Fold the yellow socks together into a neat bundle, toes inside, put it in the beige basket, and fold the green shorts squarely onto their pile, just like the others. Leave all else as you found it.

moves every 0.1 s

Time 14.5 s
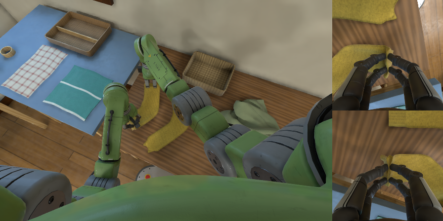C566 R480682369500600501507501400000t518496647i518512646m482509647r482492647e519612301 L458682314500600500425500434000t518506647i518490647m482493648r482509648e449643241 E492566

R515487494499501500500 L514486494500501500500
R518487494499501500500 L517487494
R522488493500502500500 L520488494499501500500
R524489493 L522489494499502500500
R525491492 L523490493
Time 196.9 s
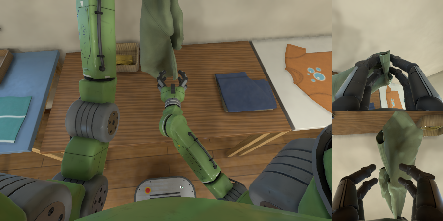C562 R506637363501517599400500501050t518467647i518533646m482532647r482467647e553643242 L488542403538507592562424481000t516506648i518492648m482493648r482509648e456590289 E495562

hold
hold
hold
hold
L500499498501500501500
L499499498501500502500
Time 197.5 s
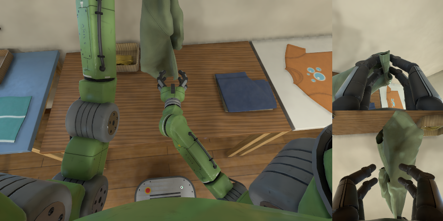C562 R506637363501517599400500501050t518467647i518533646m482532647r482467647e553643242 L488542403538507592562424480000t516506648i518492648m482493648r482509648e456591289 E495562

L499499499501500503500
L498498499502501503500
L498498498503501504500
L498498498503501505500
L498499499503501505500
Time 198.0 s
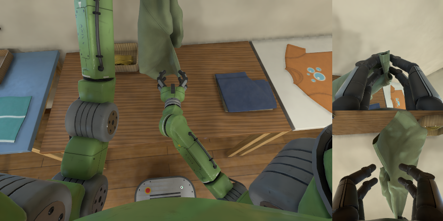C562 R506637363501517599400500501050t518467647i518533646m482532647r482467647e553643242 L488542403539506592568430476000t516506648i518492648m482493648r482509648e456591289 E495562

L498499499503501506500
L497499499503501507500
L497499499504501507500
L497499499504501507500
L497499498505501508500
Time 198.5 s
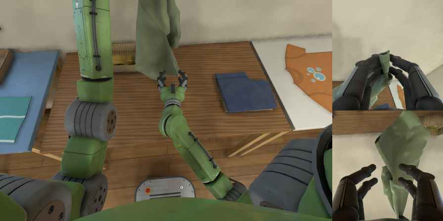C562 R506637362501517599400500501050t518467647i518533646m482532647r482467647e553643242 L486542403539506592575440472000t516507648i518492648m482493648r482509648e455592290 E495562

L497498498505501509500
L497499499505502510500
L496498499505502511500
L496499499506502511500
L496499499506502511500
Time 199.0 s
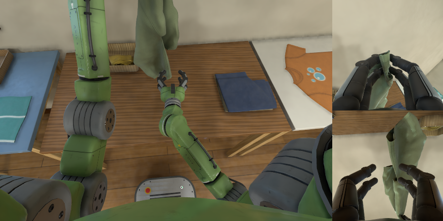C562 R506637362501517599400500501050t518467647i518533646m482532647r482467647e553643242 L484542403542505591584460463000t516507648i518492648m482493648r482509648e454592291 E495562

L496499499506502512500
L495498499507502513500
L495499499507502513500
L495498499507502513500
L496498499507502513500
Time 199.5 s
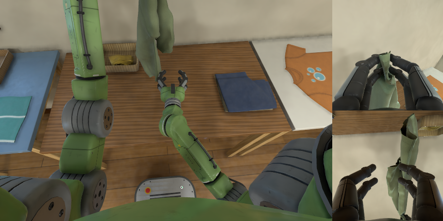C562 R506637362501517599400500501050t518467647i518533646m482532647r482467647e553643242 L482542404544504590589483458000t517507648i518492648m482493648r482509648e452593292 E495562

L496499499507502514500
L495499499507502514500
L495498499507502513500
L496499500507502513500
L496498500507502513500
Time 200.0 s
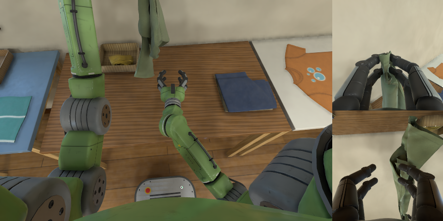C562 R506637362501517599400500501050t518467647i518533646m482532647r482467647e553643242 L480542404546504589588511454000t517507648i518492648m482493648r482509648e450594294 E495562

L495498499507502512500
L496499499506502512500
L496499499506502511500
L497498499505502510500
L497499499505502510500
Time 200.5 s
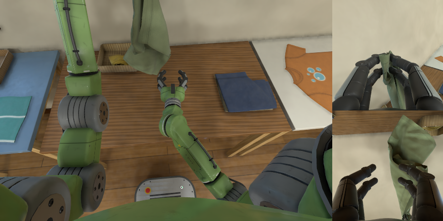C562 R506637362501517599400500501050t518467647i518533646m482532647r482467647e553643242 L478542405548505587581536453000t517507648i518492648m482493648r482509648e448593295 E495562

L497498498505501510500
L497499499505501509500
L497498499504501508500
L497499499504501507500
L498498498504501507500
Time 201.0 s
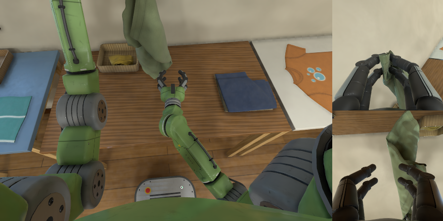C562 R506637362501517599400500501050t518467647i518533646m482532647r482467647e553643242 L476542405549506587573551455000t518507648i518492648m482493648r482509648e447593296 E495562

L498499498503501507500
L498498498503501506500
L499499499503501505500
L499498499503501504500
L499498499502501504500
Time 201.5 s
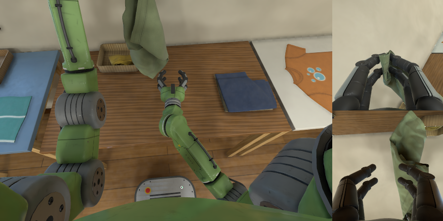C562 R506637362501517599400500501050t518467647i518533646m482532647r482467647e553643242 L475542405550506586566561457000t518507648i518492648m482493648r482509648e446593297 E495562

L499499498502501503500
L499499498502500503500
hold
hold
hold
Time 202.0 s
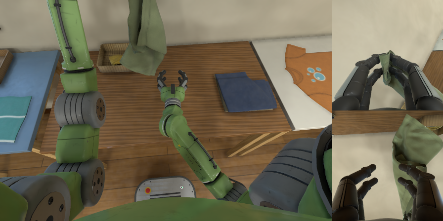C562 R506637362501517599400500501050t518467647i518533646m482532647r482467647e553643242 L475542405550507586564564458000t518507648i518492648m482493648r482509648e446593297 E495562

hold
hold
hold
hold
hold
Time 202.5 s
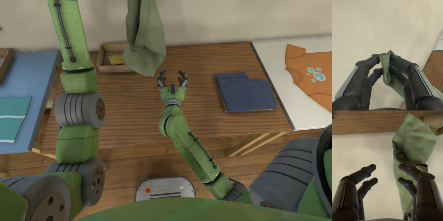C562 R506637362501517599400500501050t518467647i518533646m482532647r482467647e553643242 L475542405550507586564564458000t518507648i518492648m482493648r482509648e446593297 E495562

hold
hold
hold
hold
hold
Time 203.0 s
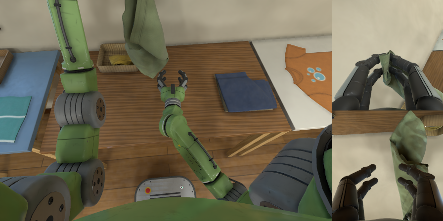C562 R506637362501517599400500501050t518467647i518533646m482532647r482467647e553643242 L475542405550507586564564458000t518507648i518492648m482493648r482509648e446593297 E495562

hold
hold
hold
hold
hold
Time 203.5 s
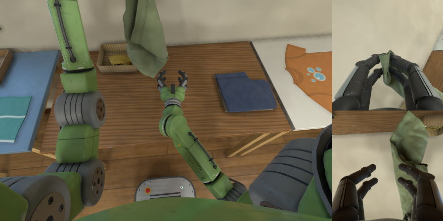C562 R506637362501517599400500501050t518467647i518533646m482532647r482467647e553643242 L475542405550507586564564458000t518507648i518492648m482493648r482509648e446593297 E495562

hold
hold
hold
hold
hold
